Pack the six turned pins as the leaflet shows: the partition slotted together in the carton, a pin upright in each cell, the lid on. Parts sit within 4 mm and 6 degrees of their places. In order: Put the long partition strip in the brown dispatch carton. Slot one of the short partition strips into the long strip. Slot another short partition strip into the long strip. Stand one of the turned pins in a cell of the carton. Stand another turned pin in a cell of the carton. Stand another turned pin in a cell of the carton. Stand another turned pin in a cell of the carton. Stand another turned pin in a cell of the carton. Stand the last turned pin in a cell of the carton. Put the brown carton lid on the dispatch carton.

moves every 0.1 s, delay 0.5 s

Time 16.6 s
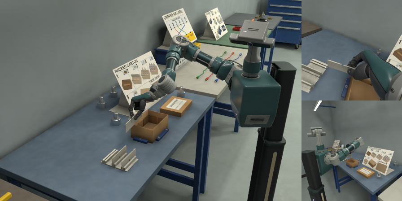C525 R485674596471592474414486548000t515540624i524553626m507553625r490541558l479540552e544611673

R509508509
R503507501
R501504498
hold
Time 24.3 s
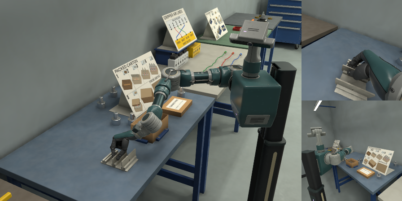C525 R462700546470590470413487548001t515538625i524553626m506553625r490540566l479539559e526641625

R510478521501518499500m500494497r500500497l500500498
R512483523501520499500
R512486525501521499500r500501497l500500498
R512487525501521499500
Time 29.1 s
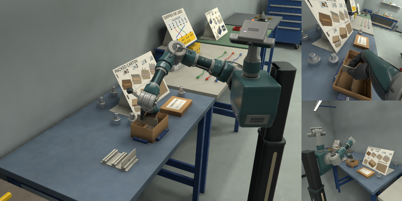C525 R491687612468591527552493585000t515540624i523552626m507553625r490543556l478542551e532611638

R501517499
R501520499
R501521499
R501521500
R501519500t502510496i499494497m499496498
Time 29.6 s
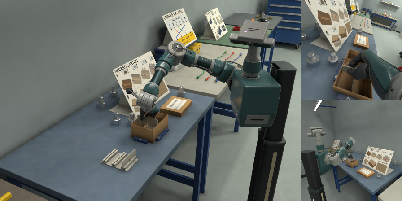C525 R491689612469591526553493584000t515540624i523552626m507553625r490543556l478542551e531613638

R501513499t501504499i500498499m500499499
R501505499t500499500i500501500m500501500
R501501499t500499500i499501500
Rt500498500i500502500m500502500
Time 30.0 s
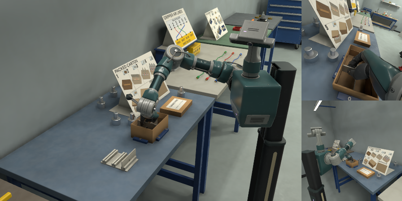C525 R491698612470592526553493585000t515540624i523553626m507553625r490543556l478542551e530618637

Rt500498500i500502500m500503500
Rt500494500i500507500m500506500r500499501l500499501
Ri500507500m500506500r500499502
Rr500498506l501498505
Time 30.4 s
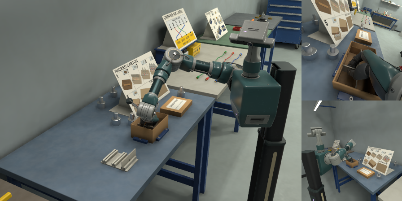C525 R491701612469592526553494585001t515538624i524554626m507555625r490543556l478542551e529620637

Rr500499504l501499503
R501496499l500499503
R501486499r500498503l500499504
R501476497500499500500t500499500i500501500m500502500r500498504
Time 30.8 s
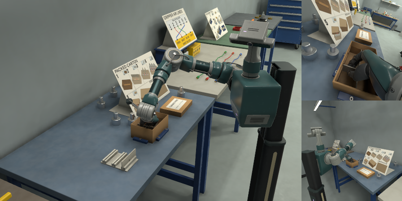C525 R491702612470592526553493585012t515533624i524560625m507560625r490542557l478541552e529620637

R500470492500494500500l501500503
R499471487501488500500i500501500r500500502
R497476480501483500500t500499500r500501501
R496482476501481500500r500501501l500500501
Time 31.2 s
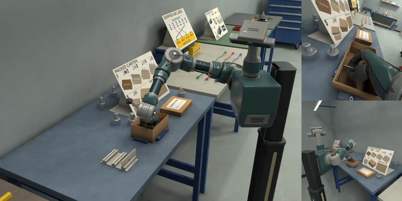C525 R491700612470592526553493585015t515532624i524562626m507562625r490541561l478539556e529619637

R495487473501481500500r500501501
R495489472501480500500
R495492471501480500500
R495494471500480501500e504492486
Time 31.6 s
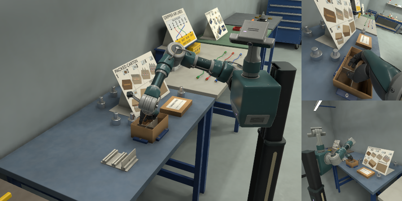C525 R490688607466591522540493591018t515531624i524563626m507564625r490539565l479539559e532612636

R494495471500480501500
R495496471501480501500
R495498471501480501500
R494499471500480501500e497506495
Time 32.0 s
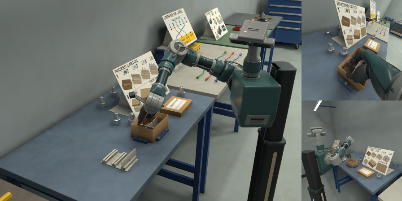C525 R487684596462591513513491599018t515530624i524563626m507564625r490540566l478539560e533608631

R494499471500480500500e495511499
R494500472501481500500e495512498
R494501471501480501500e496512498
R494502470500480501500e495513500
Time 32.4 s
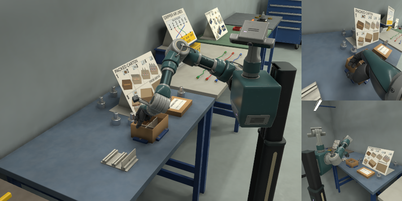C525 R484683584459591503486490599018t515530624i524563626m507564625r490540566l479539560e534606626

R494503471500480501500e493518502
R494503472500480501500e494516502
R494504472500480501500e496512500
R494503471500480501500e497510498
